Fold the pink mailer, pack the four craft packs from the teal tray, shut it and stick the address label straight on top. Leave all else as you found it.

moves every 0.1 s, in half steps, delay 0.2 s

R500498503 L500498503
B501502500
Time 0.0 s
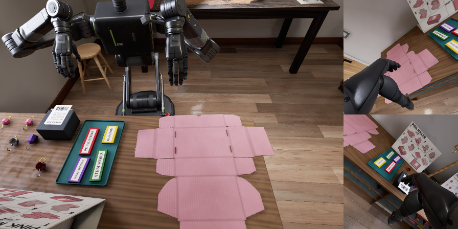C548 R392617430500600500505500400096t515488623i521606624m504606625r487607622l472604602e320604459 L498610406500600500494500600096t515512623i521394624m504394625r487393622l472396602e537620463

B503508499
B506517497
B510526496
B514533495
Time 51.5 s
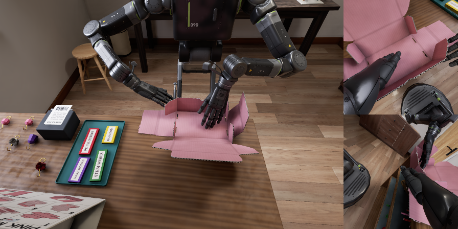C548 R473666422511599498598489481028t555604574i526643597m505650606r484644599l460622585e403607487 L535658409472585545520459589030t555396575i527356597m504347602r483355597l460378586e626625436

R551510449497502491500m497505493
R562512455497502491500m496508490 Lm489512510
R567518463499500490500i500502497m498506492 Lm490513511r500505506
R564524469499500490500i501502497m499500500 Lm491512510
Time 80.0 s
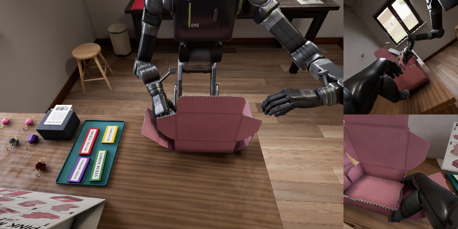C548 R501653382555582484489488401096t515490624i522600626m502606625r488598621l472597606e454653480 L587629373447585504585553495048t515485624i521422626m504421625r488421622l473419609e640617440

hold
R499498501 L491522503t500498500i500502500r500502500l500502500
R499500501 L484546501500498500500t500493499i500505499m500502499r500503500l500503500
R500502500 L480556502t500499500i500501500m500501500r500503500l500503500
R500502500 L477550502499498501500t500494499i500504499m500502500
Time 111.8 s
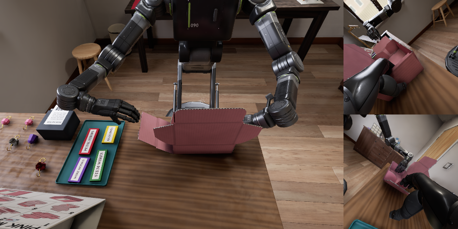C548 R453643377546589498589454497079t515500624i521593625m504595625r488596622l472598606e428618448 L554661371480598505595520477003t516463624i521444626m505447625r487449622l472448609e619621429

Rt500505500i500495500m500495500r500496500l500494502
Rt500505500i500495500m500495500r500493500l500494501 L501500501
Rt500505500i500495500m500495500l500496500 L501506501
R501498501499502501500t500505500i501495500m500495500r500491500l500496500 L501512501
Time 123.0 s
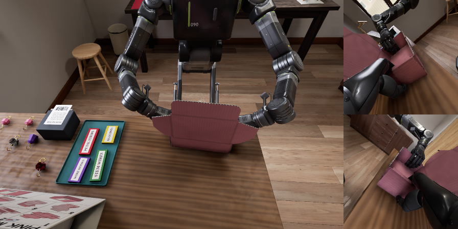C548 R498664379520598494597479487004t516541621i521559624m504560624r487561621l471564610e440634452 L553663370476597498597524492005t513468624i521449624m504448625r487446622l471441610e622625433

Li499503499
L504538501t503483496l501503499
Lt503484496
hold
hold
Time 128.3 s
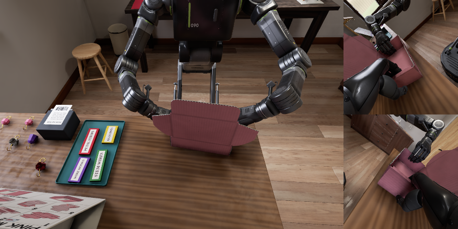C548 R499664379520598496597480486004t516542621i521560625m504560624r487560621l472562609e440634453 L559654372492600502598508484026t515473624i521432626m504432627r487431622l472430609e624618429

Li500502499m500504498
Lr500503500
Lm500504497
Li501502500r500504500
Li501503500r500504499
L503498500l501501500
L496492501
L494476497500500500500m500504498l501501500
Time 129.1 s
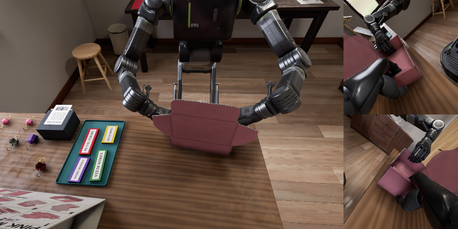C548 R499664379520598496597480486004t516542621i521560625m504560624r487560621l472562609e440634453 L558654372493600502598507484026t515473624i521433626m504433626r487432622l472431609e624618429

Ri500487495m501495497r501499500l499499500 L496456490500504500500
Rt501518492i500484494m501492497l499499500 L505446485499506501500i499501499l499500500
Rl501498500 L519446482497504500500i499500499
L524458485m500503499r501503499
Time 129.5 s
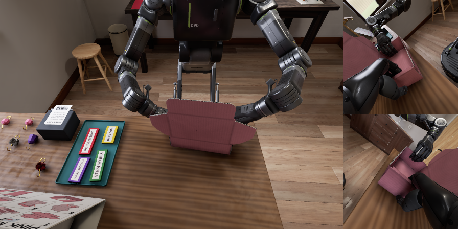C548 R499664379521598496597479486004t517542621i521561625m504561624r488561621l472561609e440634453 L557650371493600502598507483024t515473624i522435626m504434625r487433622l473431609e623616427

L519474490
Rt501516493i498482494m500491497r500497499l500498500 Li500504499m500507498r501507498l500506499
Ri498482494 Li500505499r501508498l500507499
L514490495499496501500i500506499m500508497r500509497l500509499
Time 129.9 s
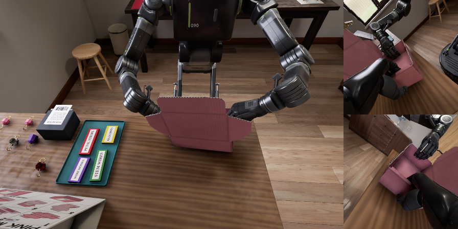C548 R500664379522597496596477485003t517545620i522564626m505562625r488562621l472560609e441634453 L558643369494600502598507479028t515473624i521431626m504430626r488429623l472426609e622612425

Rl501497499 Lm500508497
Rt501515492r500497499 Li500506499m501509497r500510497l500509499
Lt500498500i500503499m501504498r501505498l500504500
R490508504503506509500t501514493i500482494 L510492496499496501500m500502499r501503499l500503500
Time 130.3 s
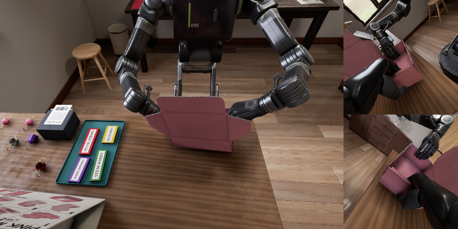C548 R500664379523597496596477486003t517545621i521564626m504563626r488562621l472560609e441635453 L558643369494600502597507479027t515473624i521432626m503431626r487430622l472427609e622612424

R496506501504510513500t501513493m500491496l501498500 L507492496497498503500t501491498i500506499m500504499l500502500
R503506500505510517500i499483495m500491497 L503494497t502485495i499511497m500506498r500503499l500502500
R506506500505510517500i499485495m500492497r500498499 L501496499499498504500t502485495i499511497m500507498
R508506500504510516500 L499498499500500503500t501487495i499512496m500507497r500504499
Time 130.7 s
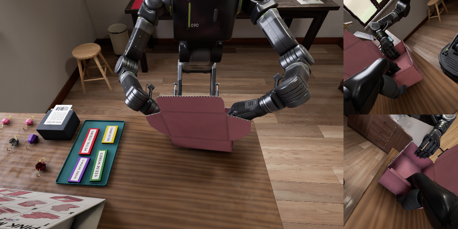C548 R501664379519598496597480483004t517544621i522563626m504563625r488562621l472560609e441634453 L558643369494600502597507478024t515470624i521431626m504430626r488429622l473426609e621612424

R511506500503510514500i499488496m500495498r500499500 L497498500500502503500t500495498i500510497m500505498r500503499
R508504500501506510500 L496498501500502503500t500495498i500509497l500501500
L494500503500502503500t501493497i500509497m501503499r500502500
R503506500t502519491i500491497m500497499l500498499 L491500503500502503500t501490496i500510497m501504499l500501500
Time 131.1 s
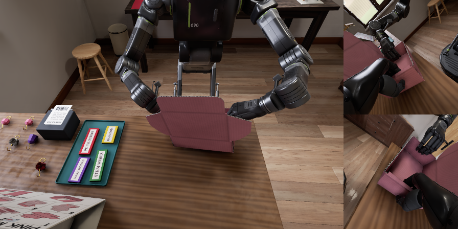C548 R502664379509600497597491476005t516541622i521560625m504560624r488561621l473559609e442633451 L557643369492600502597508477006t517457619i521437624m504435624r487433621l473428609e621612424

L490502504500502503500l500501500
R499506496501496501500t502520491i500492498m500498500r500498500l500499500 L491512505500500500500t501489496i500509498r500502500
R495506491500492503500 L496522507499494499500t501488495i500508498m500502500l500501500
R492504486500490503500 L497528508500492497500t501486494i500507498l500501500
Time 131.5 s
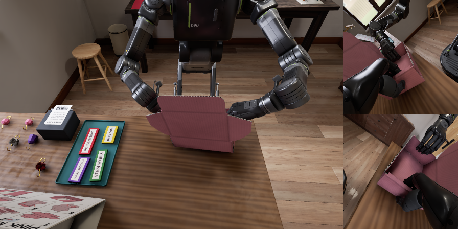C548 R503664379508600497597492475005t516540622i521559624m504560624r488560621l472557609e442633450 L557643369491600502597509477005t517458620i521439624m505437624r487435621l473429609e620612424

R490504484500488503500 L496528507500492497500t502486494r500502500e513510510
R489506483500488503500 L494528508500490497500t502484494i499508498m500503500l500501500
R492504486500490503500 L493526510499490496500l500501500
R492504486500490503500 L491526511499490496500t502483493i499509497r500502500
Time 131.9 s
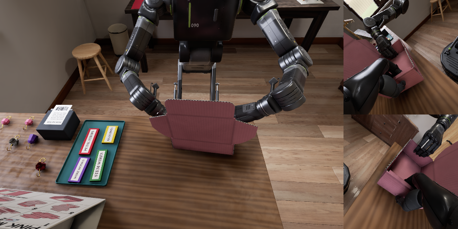C548 R501664376507600499598493484004t517541622i521560625m504560625r488560621l473558609e443631447 L558649370493600501598507482005t517459621i521440624m505438624r487437621l473430609e622615426

R493504487500490503500 L490524513500488497500t502482492i500510497m500504499l500501500
R493504487500490503500r500497499 L488520514500488497500m500503499
R492504489500490503500i499492497 L487516512499488499500t502481491i500509497r500502500l500501500
R490504487500490503500 L486514514500488500500l500501500
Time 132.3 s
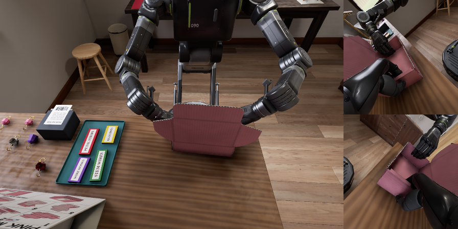C548 R499664373505600499599495491004t517541622i521560625m504560625r488560621l472559610e444629443 L557654372496600500599504491005t517459622i521441625m505439625r487438621l473431609e624617428

R492504489501490501500t501515494i500494498m500498500r500498499l500499499 L486514514501488499500t502485494i500506498m500502500r500501500
R495504491500494500500t500505499i500498500m500499500r500499500l500499500 L487514512501492499500t501495498i500502499m500501500
Rt500499500i501500500m500501500r500501500l500501500 Lt500501500i500499500m500500499r500499500l500499500
R500504497499500501500t500498500i500501500r500502500l500502500 L493512507t501501500i500498500m500499500l500498500
